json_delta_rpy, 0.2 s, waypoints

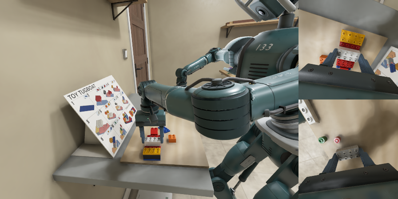R 314 -401 29, 1 0 -100, 98 -19 1, 63. L 487 63 58, 0 -1 -100, 100 -3 0, 63. Base. Camera 437 571 401, 9 -94 -32, -99 -7 -7

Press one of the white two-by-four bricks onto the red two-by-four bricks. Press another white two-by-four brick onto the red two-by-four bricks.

{"right": {"position": {"x": 0.3, "y": 0.0, "z": -0.3}, "grip": 0.47}, "left": {"position": {"x": -2.8, "y": 1.5, "z": -14.0}, "rotation": {"roll": 0.1, "pitch": 0.1, "yaw": -0.2}, "grip": 0.47}}
